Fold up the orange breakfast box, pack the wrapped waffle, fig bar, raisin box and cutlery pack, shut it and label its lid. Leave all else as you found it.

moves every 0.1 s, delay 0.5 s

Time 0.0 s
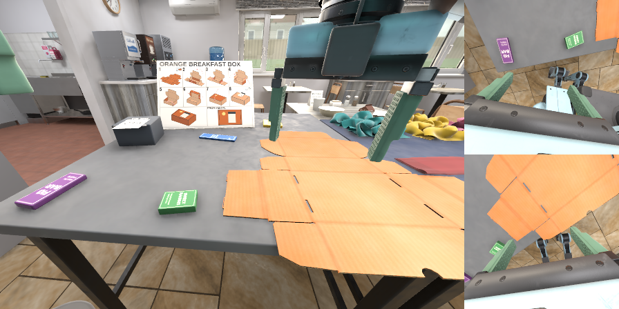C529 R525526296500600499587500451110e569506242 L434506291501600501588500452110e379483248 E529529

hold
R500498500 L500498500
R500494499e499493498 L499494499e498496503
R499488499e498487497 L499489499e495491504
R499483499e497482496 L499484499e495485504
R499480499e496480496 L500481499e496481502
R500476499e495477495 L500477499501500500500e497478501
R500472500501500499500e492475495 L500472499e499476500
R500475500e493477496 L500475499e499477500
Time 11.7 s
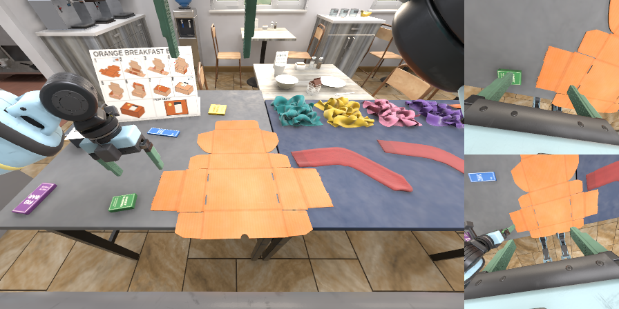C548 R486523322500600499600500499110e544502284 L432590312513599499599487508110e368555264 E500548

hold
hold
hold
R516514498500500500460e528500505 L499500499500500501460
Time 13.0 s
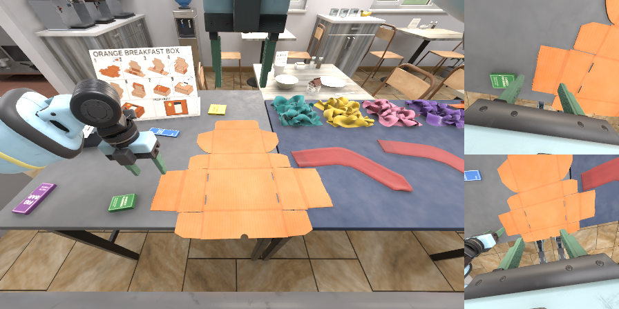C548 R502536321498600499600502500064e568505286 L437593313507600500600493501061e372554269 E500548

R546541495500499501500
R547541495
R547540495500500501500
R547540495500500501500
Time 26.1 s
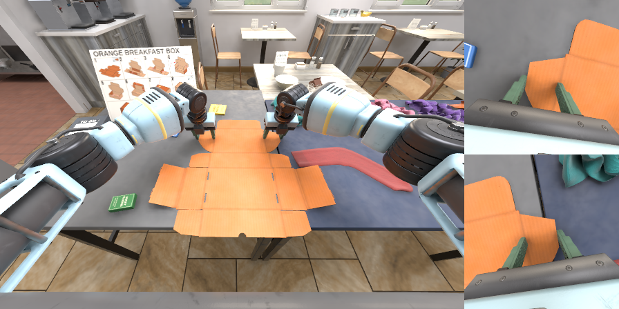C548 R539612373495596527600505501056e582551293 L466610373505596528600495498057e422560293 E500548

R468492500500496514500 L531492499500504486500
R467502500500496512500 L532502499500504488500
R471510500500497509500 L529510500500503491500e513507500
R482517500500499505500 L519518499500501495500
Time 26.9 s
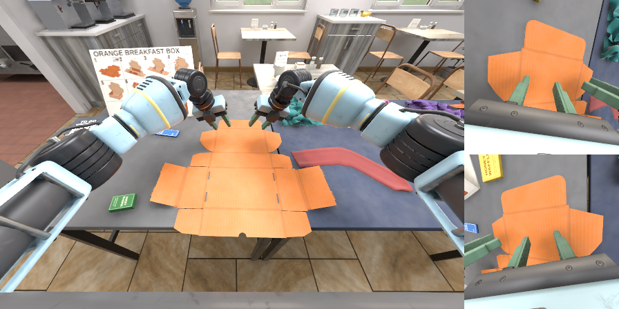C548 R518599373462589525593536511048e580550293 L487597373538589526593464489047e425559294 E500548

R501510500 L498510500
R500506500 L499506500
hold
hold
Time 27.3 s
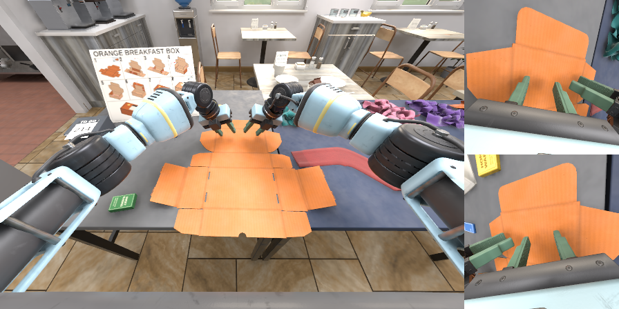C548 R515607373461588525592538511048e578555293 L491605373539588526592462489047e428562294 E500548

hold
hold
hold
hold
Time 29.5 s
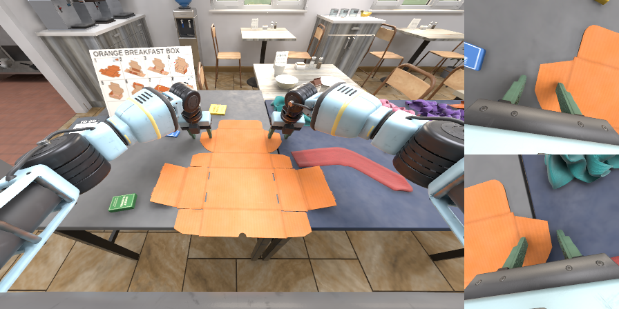C548 R543613373494596527600507499060e586551291 L463612374507596528600493499060e419560293 E500548

R492501502500500498500 L508501500499499502500
R493499502500501495500 L506499501500499505500
R493498501500501494500 L507498501500499506500
R493497501500501493500 L507497500500498506500
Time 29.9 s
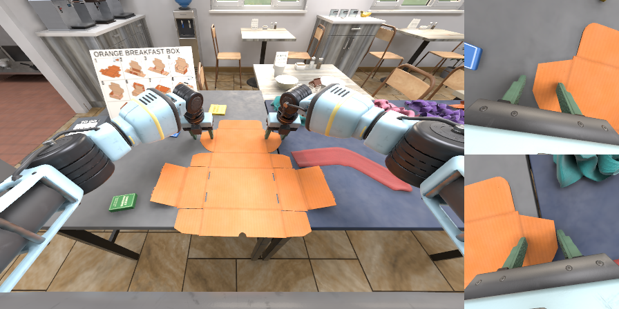C548 R540614374494596527600506501060e583552293 L465612374506596528600495499061e421560294 E500548

R493497501500502494500 L507496500500498506500
R493496501500502494500 L507495500500498506500
R493494500500501496500 L508493500500499504500
R492493499501500498500 L508493500500500502500
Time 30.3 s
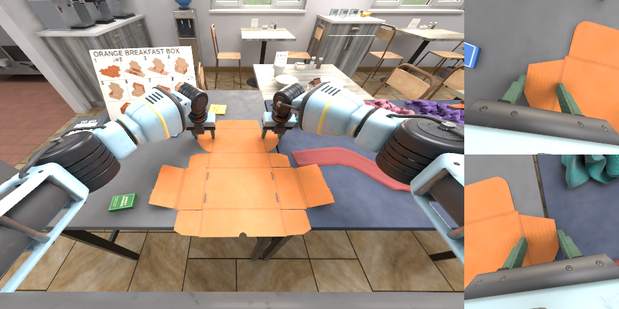C548 R537613374499596527600501500061e578551294 L466611374500596528600500500061e424559294 E500548

R493495499 L508495500
R493498500500500501500
R494499500
hold
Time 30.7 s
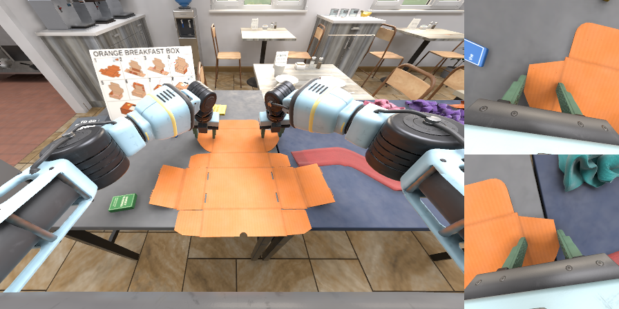C548 R537612375511596527599489497061e572549295 L466610374488595527599511504062e430557295 E500548

R493498499 L507498499500501498497
R491493499500499503500 L510492499500501497500
R487487499500498506496 L514486499500502494497
R485484499500497509500 L516483499501503491500
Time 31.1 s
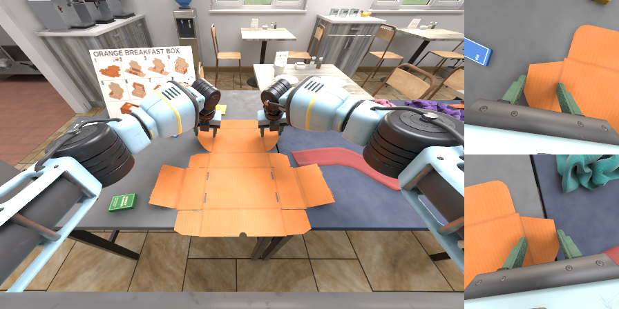C548 R537610375515595527599486496061e571548295 L467608374485595527599514505062e433556295 E500548

R482484498500496513493 L518485499500503487494
R478484498500495518500 L522485498499505482500
R472486498499493523494 L527485498499507477494
R471488499499493525500 L529488499500507475500e484507498
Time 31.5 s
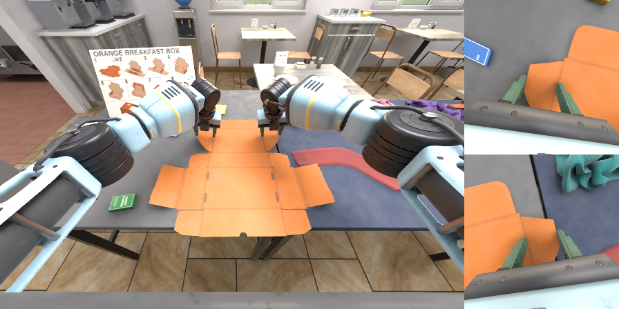C548 R536609375514595527599486496061e571547295 L467607374485595527599514504060e432555295 E500548

R469491499500493525500 L531492499500506475500e490509498
R470499499501495519500 L530499499500505481500
R474507500501497513500 L527507499500503487500
R481515500500498507500 L519516499500502493500
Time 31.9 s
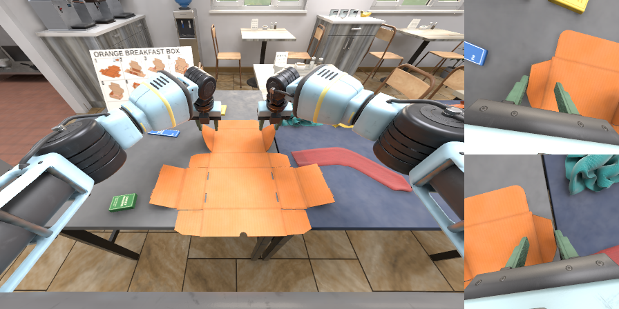C548 R531602374498596528600502501053e575545295 L472600374502596528600498500053e428554295 E500548

R491520500500499502497 L509521500500500498497
R497522500 L502522500
R502520500500501498500 L498520500500500502500
R503516500 L497515500
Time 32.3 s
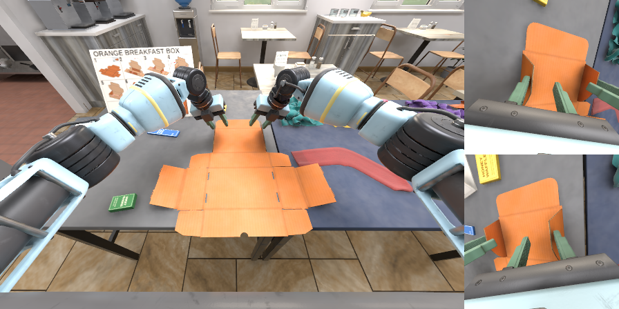C548 R519598374465590526594533510048e579550294 L484596373535590526594467491048e425557294 E500548

R502512500500500498500 L498512500500499502500
R502508500
hold
hold
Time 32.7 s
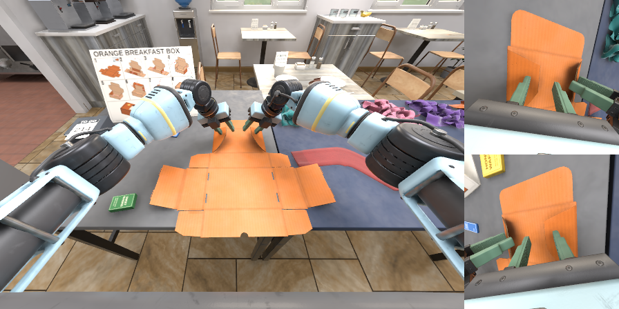C548 R513606373459588525591539512045e576555294 L490604373540588526592461490045e428562294 E500548

hold
hold
hold
hold
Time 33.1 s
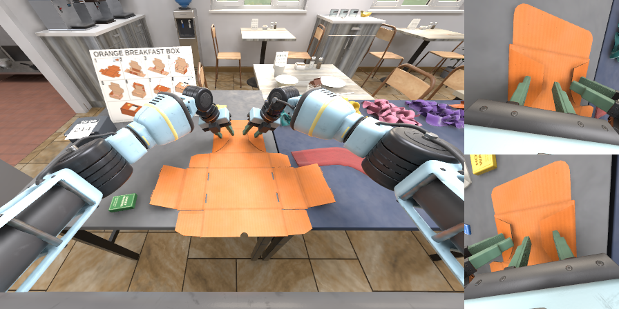C548 R514610374462589526592537512045e576557294 L490608373538589527592463490045e428564294 E500548

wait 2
R510493501499502494506 L490493501499498506506
R519483501499504489500 L481483501499497512500
R530480500499505483500 L469481500499495517500
R537486494497506480500 L464486495498495520500
R534491475490504484500 L470492475490497516500e488486501
R527495455483501491516e522486495 L479496455482498509516e481494498
R525496445482500497500 L481498446482499504500e470502495
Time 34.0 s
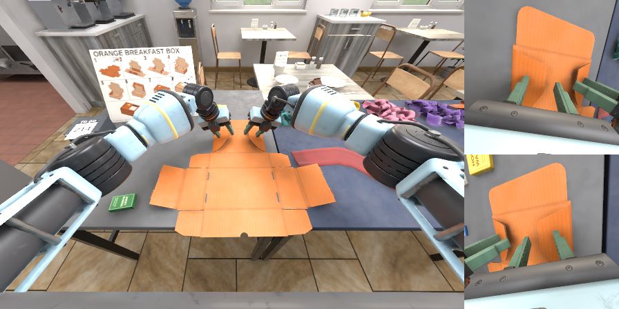C548 R516608373467591526594531510051e576555294 L487606373533591526595468491050e428563293 E500548

R527497445485500499500 L478498445485500501500
R528503451490500500500 L474503451490500500500
R526509460 L475509460
R516521473 L485520474
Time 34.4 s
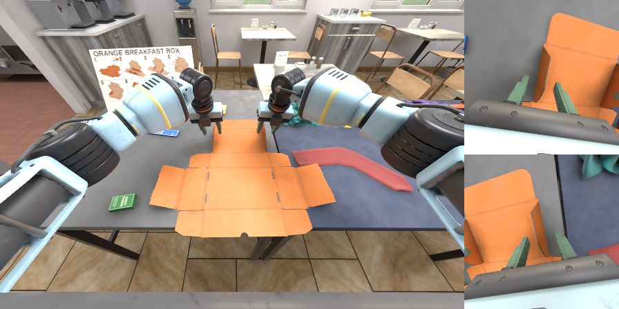C548 R530602366491598518600509502058e579547293 L474601366509598518600491499058e425555295 E500548

R505530485 L495530485
R499529494 L501529494
R498520499 L501521498
R499510500 L501510499
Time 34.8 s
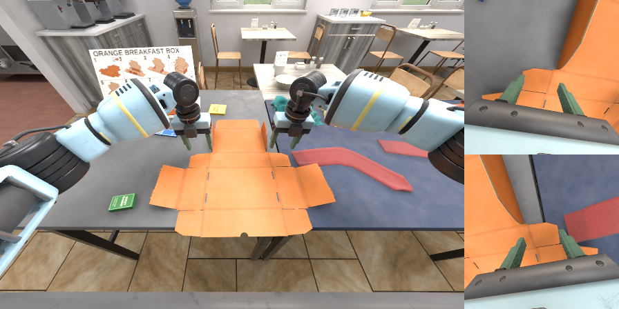C548 R542602345493600501600507501067e595544288 L465601345507600501600493501067e409558291 E500548

hold
hold
R496505500 L504505499
R492504500 L507504499
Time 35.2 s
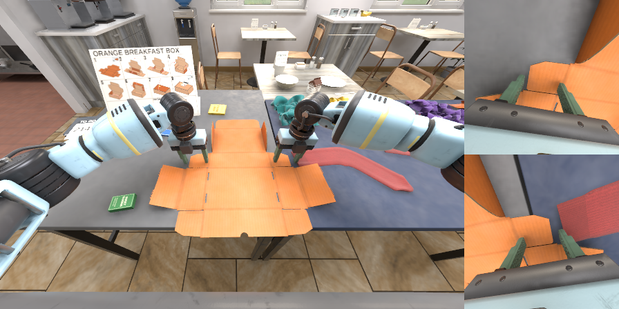C548 R544613339492600500600508501067e602549284 L462612339507600500600493501067e402565287 E500548

R490503500499499501500 L510503499
R491502500 L512502499499499499500
R494499501499500497500 L510499500500500502500e508495504
R496497500500500493500 L507496499500501506500
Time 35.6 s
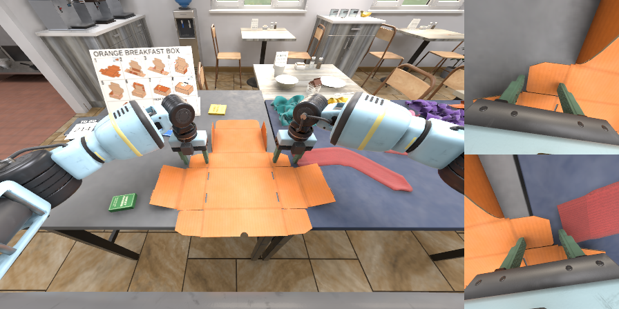C548 R544613340493600501600507501067e602550284 L462613340506600501600494500067e403565287 E500548

R494494500500499491500 L506494499500501509500
R497492500500500489500 L504492500500500511500
R497488501500500492500 L504488500500500508500
R494484500500500496496 L506484500500500504496
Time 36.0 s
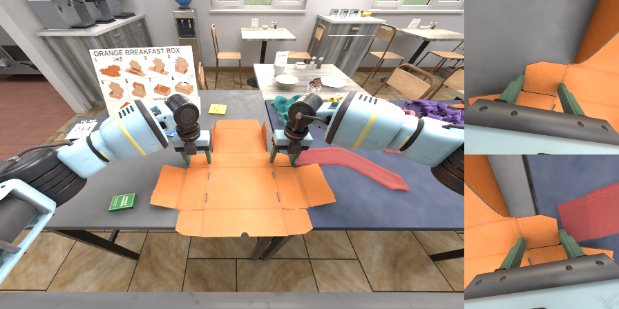C548 R542613340495600500600505501067e600550286 L464613339504600500600496502068e405565288 E500548

R492481500500500502500 L508481500500500498500
R489480500500500508492 L510480501500500492493
R485478500500500516500 L515478500500500484500
R478477499500500522493 L522477500500500478492
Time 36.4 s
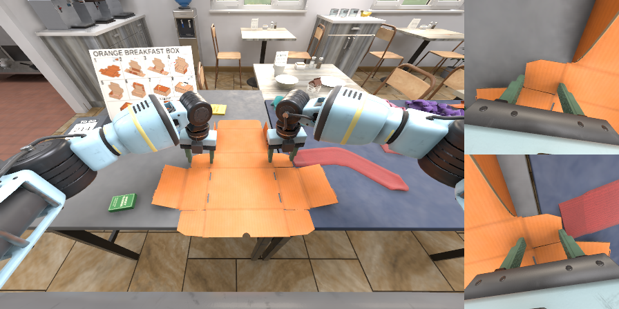C548 R540611340510600500600490501067e593547289 L467610339490599501599510501067e411562291 E500548

R471482499499500526500e514506493 L528482500500499474500e488508495
R466489500499500526497 L533489500500499474500
R467499501500500520500 L533500501500500480500
R471509500500500514500 L530509501500500486500
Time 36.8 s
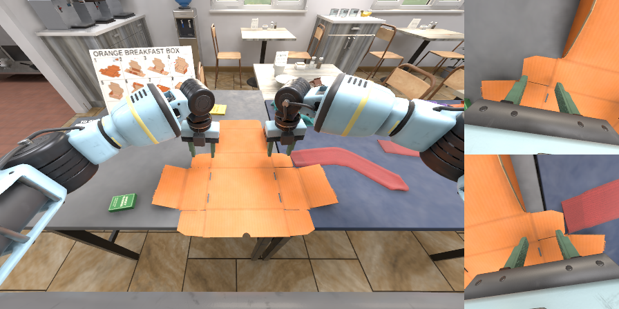C548 R536602340503600500600497501056e592544289 L471602339496600501600504501056e413559292 E500548

R482518499 L519517500500500493500
R493522500500500502500 L506522499500500498497
R500522500 L499523499500500500497
R503521500500500499500 L497521500500500501500
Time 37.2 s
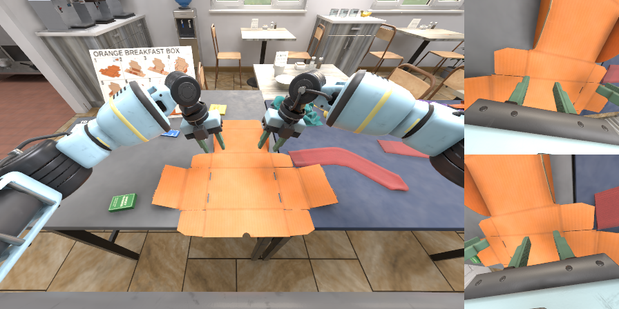C548 R523596340468595499595532501046e597546287 L483595339532595501595468501048e409562290 E500548

R503517500500500498500 L498516500500500502500
R502512500500500498500 L499512500500500502500
R501506500 L499506500
hold
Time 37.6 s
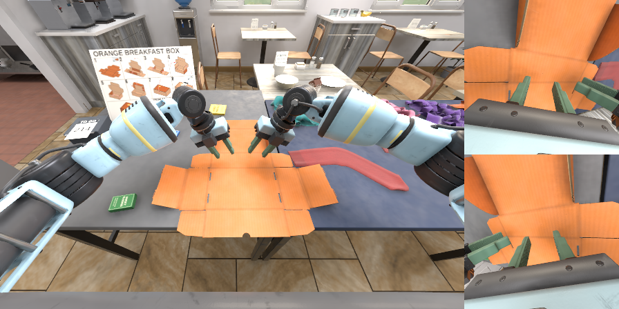C548 R517603340460591499591540501046e596553287 L489603339540592501592460501045e411568289 E500548

L500500500
hold
hold
R500503500 L500502500
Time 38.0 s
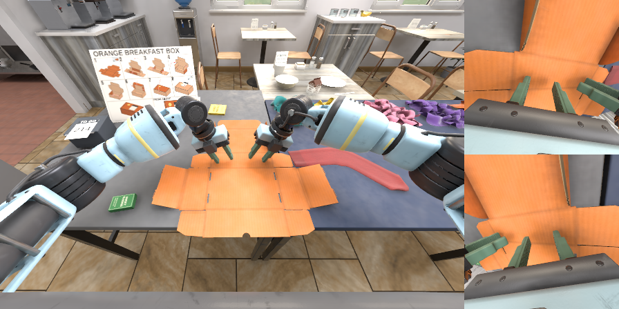C548 R518610340462592499592538501046e595556287 L489609339538593501593462501045e411571288 E500548

R500508500 L500507500
R500511500 L500509500
R500512500 L500510500
R496512500 L497509500
R490510500 L491509500
R485509500499500500500 L485509500499500501503
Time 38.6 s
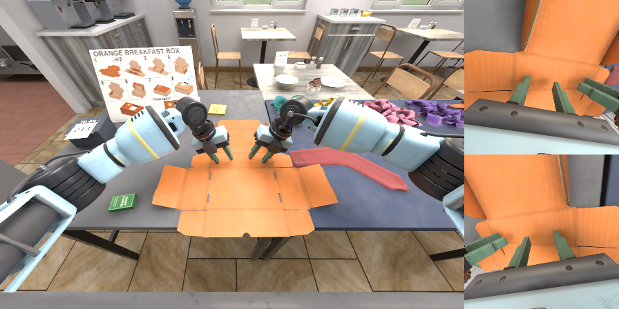C548 R518611340462592499592538501046e595556287 L489610339538593501592462501045e411572288 E500548

R481509500 L482509500
R480509500 L480509501
R480509500 L480509501
R483510499 L484510501
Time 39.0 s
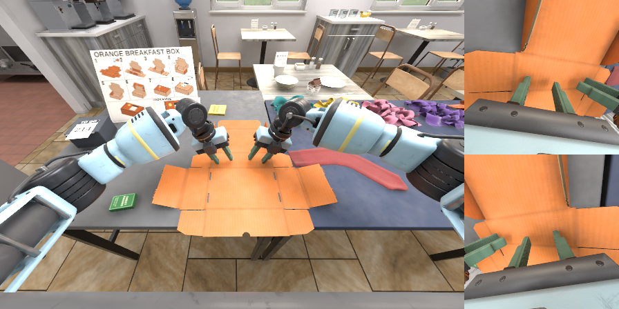C548 R517612341463593500593537501046e595557288 L488610340538592502592462501044e411572288 E500548

R489509499 L490509501
R501501502500500500500 L500502502500500500500
hold
L501501501500500499500
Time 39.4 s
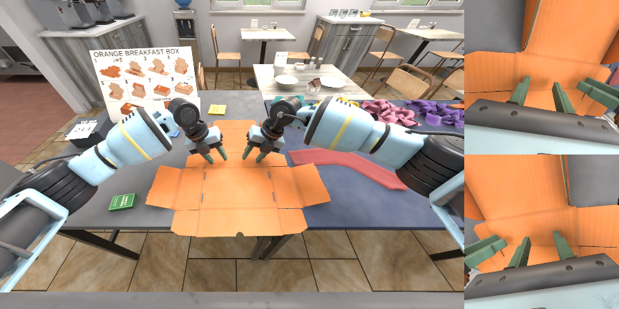C548 R511611341464593500593536501046e590557290 L482610340538593502593462500046e407572287 E500548

hold
hold
R505494500500500499520 L496494500500500501519
R512488499499500497500 L491488500500500504500
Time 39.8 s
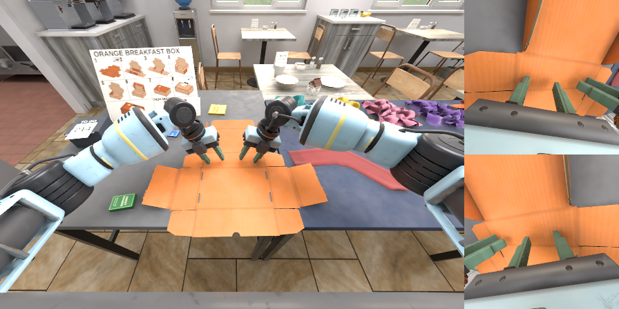C548 R510611341465594500594535501046e588556290 L480609340537593501593463501047e405572286 E500548

R527489500500500493500 L479490501500500508500
R540496499500500489500 L467498500499501513500
R548500499500501486500 L461502501499501515500
R547502499499500486500 L462503501499500515500
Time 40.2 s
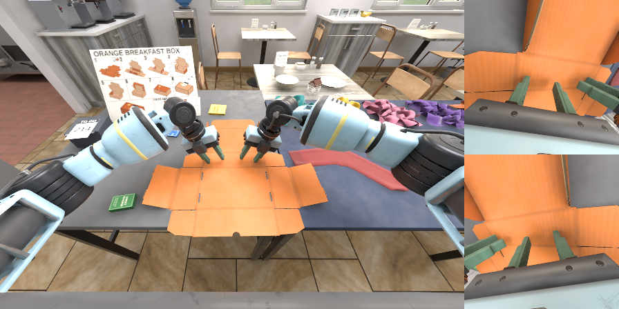C548 R510611341465594500594535501048e588556290 L480609340538593501593462501047e405572286 E500548

R540507500499500488500 L467508501500500513500
R530514500500500492500 L476514500500500509500
R515517500500500496500 L487517499499500505500
R505516500 L496516499
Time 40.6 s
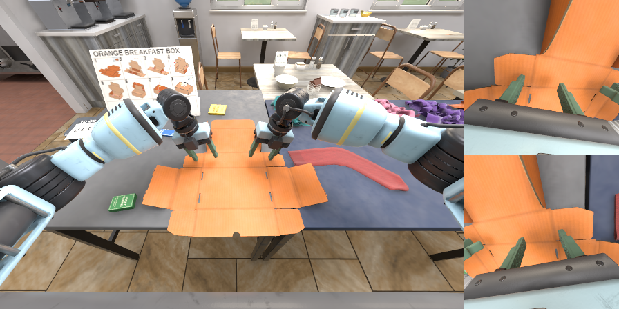C548 R521607340474597500597526501066e593552289 L472606340527596501596473501066e403568286 E500548

R499510500 L501510500
hold
hold
R496504500 L505505500e500499500
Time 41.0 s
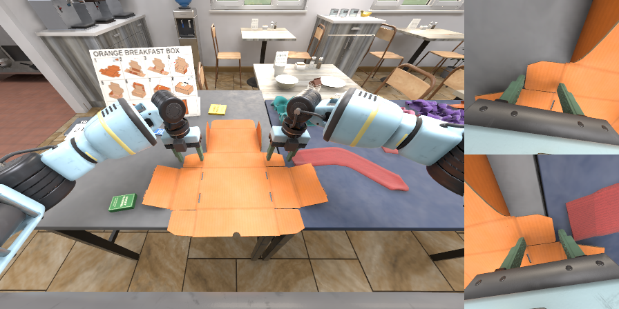C548 R539611340491600500600509501066e598550286 L457611340508600500600492501066e400566285 E500548

R492504500 L508504500
R489503500 L512504499
R487503500500499501500 L513503499500501498500
R490500500500499497500 L511500499500501502500
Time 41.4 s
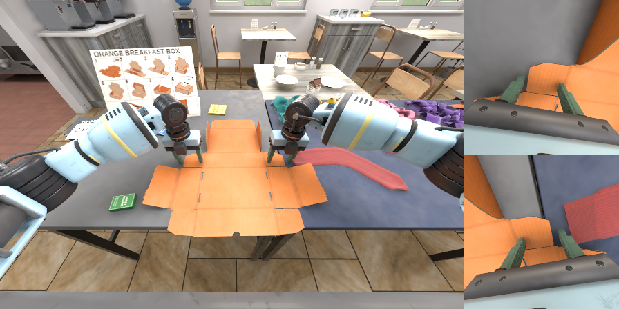C548 R539614341493600500600507501066e598552286 L457613340506600500600494501066e400567286 E500548

R494498500500500493500 L507498499500500506500
R494494500500500491500 L508495500500501509500
R493492499500499491500 L508492500500501510500
R490488500500499494500 L510488499500501506500
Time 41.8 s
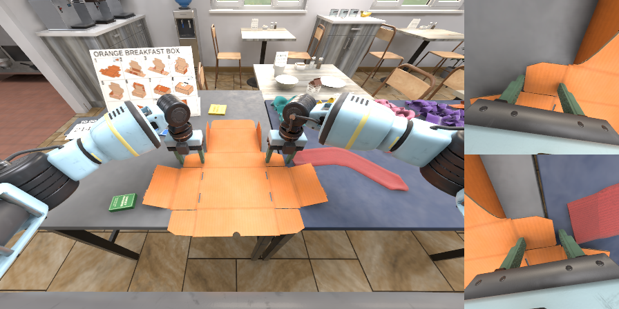C548 R537614340494600500600506500067e597552287 L459613340505600500600495501067e401566286 E500548

R488484500500500498496 L512484499500501501495
R485481499500500504500e496489502 L515481499500501496500
R482480499500499511490 L519480500500501490491
R477479499500499519500 L524479500500501482500
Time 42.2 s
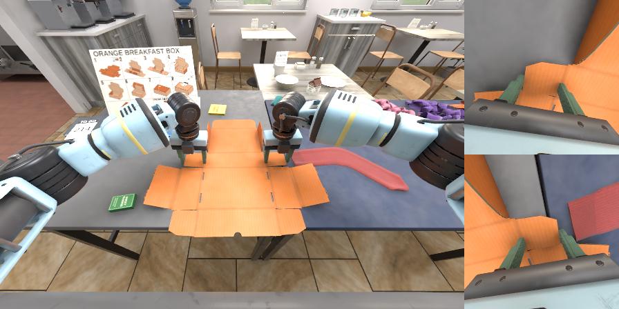C548 R536613340507600500600493500067e592550289 L460612340492600500600508501068e406564288 E500548

R469481499500499525491 L530481500500501474490
R468484501500500527500 L531484501500500472500
R465488500500500527497 L534489500500500473500e493513494
R466498499500500522500 L534498500500500478500
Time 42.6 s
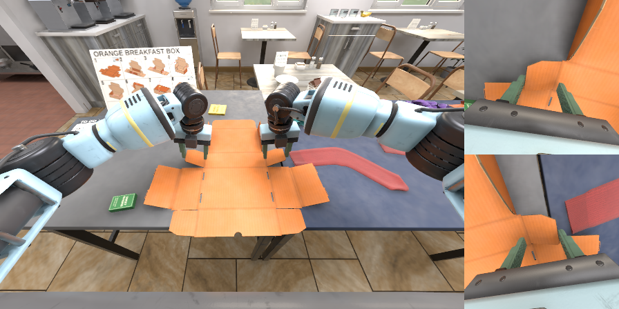C548 R534605341511599500599489500059e588545291 L462604340489599500599511502059e410561291 E500548

R471508500500500514500 L530508500500500485500
R481518500500500507500 L519518500
R492522500 L507523500500499498497
R500523500500500500500 L500523500500499500497
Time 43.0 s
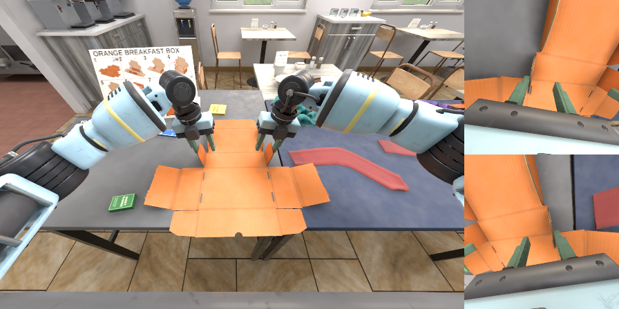C548 R522597340476597499597524501046e593546289 L474596340523597500597477500048e407562289 E500548

R503521500500500499500 L497521499500500501500
R503517500500500498500 L497516500500500502500
R502512500500500498500 L498512500500500502500
R501507500 L499507500
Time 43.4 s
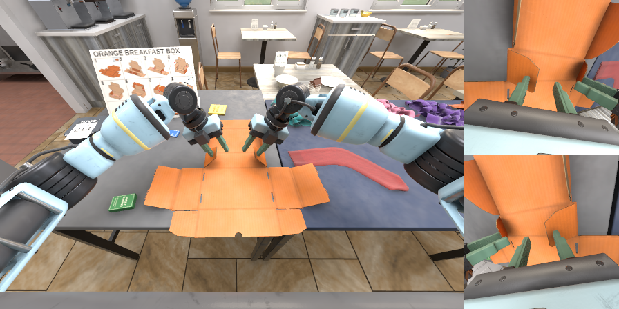C548 R512602340459591499591541501046e592553289 L485601340540592500592460500048e408569288 E500548

hold
L500503500499500501500
hold
hold
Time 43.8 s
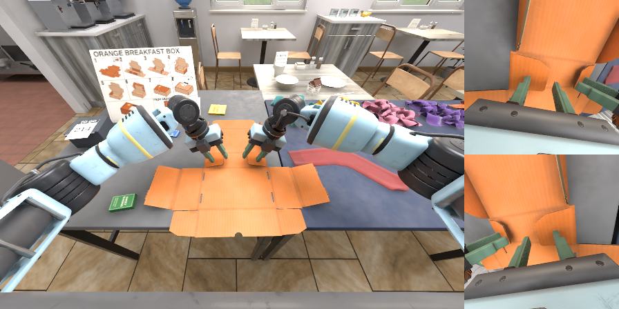C548 R512610340461592499592539501046e592557288 L484608340539592501592461501045e408573287 E500548

R510493500499500493505 L490493500500500506506
R521483500499500487500 L480483500500500513500
R531481498500500482500 L470480498500500519500
R538486491501500479500 L465486490500500521500
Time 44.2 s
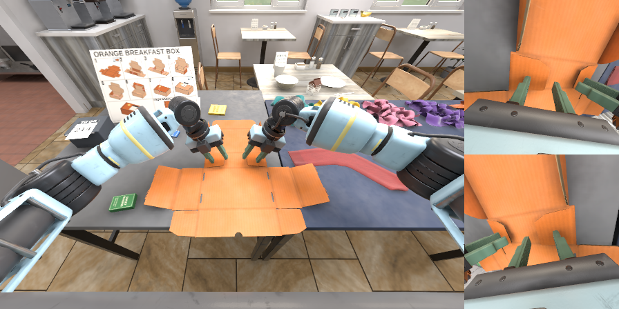C548 R512610340461592500592539501045e592558288 L484609340538593500593462501045e409573287 E500548

R533490472500500484500e519480493 L472491472500500515500e482488497
R524493453500500492516 L482493454500500508516e473497491
R518496443 L487495444e470504486
R517498440 L487498441e469507483
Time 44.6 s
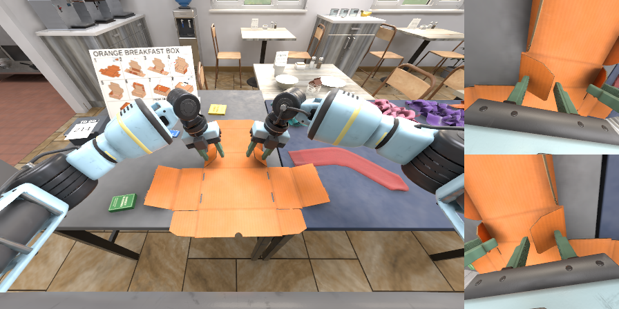C548 R516607340470595499595530501050e591554289 L480606340529596500596471501050e408569288 E500548

R516498441499500500500 L486499441e470506481
R516500441 L485500442
R515502443 L485501444
R514507448 L487506449
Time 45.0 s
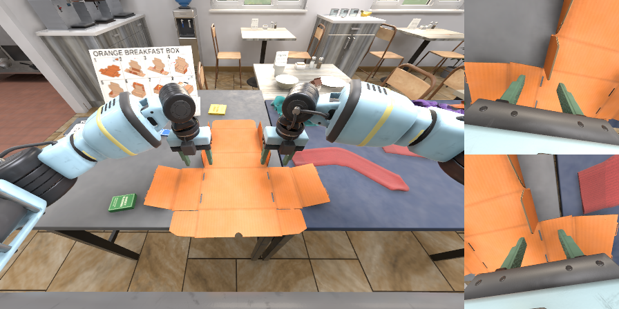C548 R531602326492600500600508501066e599545286 L468601325507600501600493501066e401564287 E500548

R509519465 L492519466
R503531483e505513494 L497531483
R499530494 L500530494
R499521499 L501521498
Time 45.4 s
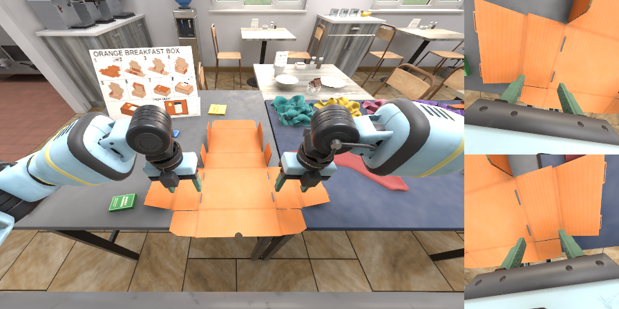C548 R538602301492600501600508501066e614545276 L462601301507600501600493501066e388567279 E500548

R499510500 L501511499
hold
R500503499
hold
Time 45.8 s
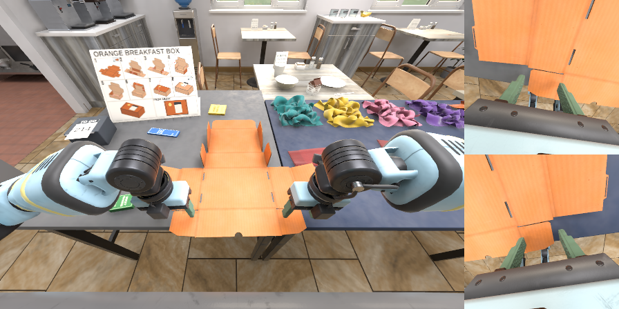C548 R541609289492600500600508501066e620549269 L459608289507600501600493501066e382571272 E500548

R499503499
R496503499499500501500 L504503500
R492503500 L508503500
R489503500 L511503500
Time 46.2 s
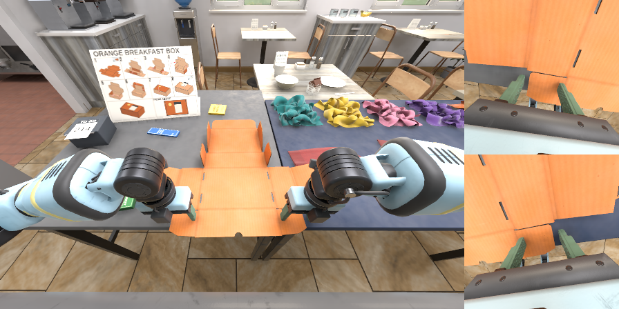C548 R541614289493600500600507501066e620551270 L459613288507600501600493501066e382574271 E500548

R488502500 L512502500
R490500500500499498500 L510500500499500502500e511497510
R494498500500500493500 L507498500499501506500e515489516
R494494500500500491500 L507494499500501508500e518484519
R493492500500499491500 L508492499500501509500e520479521
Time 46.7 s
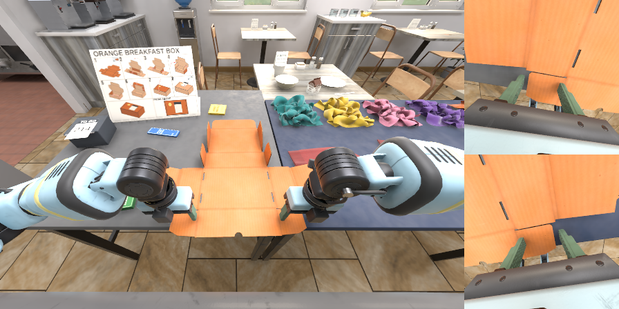C548 R540614289494600500600506501068e619551271 L460613288505600500600495501068e383574272 E500548

R491488500500499494500 L510488499500501506500e518475519
R489484500500500499494 L512484500500501501494e512476514
R486481500500500505500 L514481500500501495500e505475509
R483481500500499511488 L518480500500501489491e495479503
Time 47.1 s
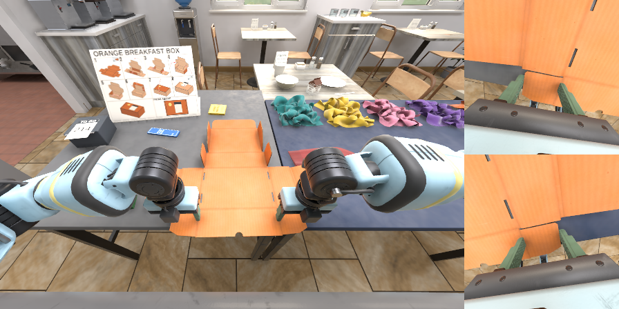C548 R538614289501600500600499500068e614551275 L461613288499600500600501501068e388572276 E500548

R477480500500499519500 L523479500500501481500e488488496
R469481500500499526489 L530481500500501474490e483500490
R463486500499499530500 L536486500500500470500
R461497501499499530496 L538496500499501470496
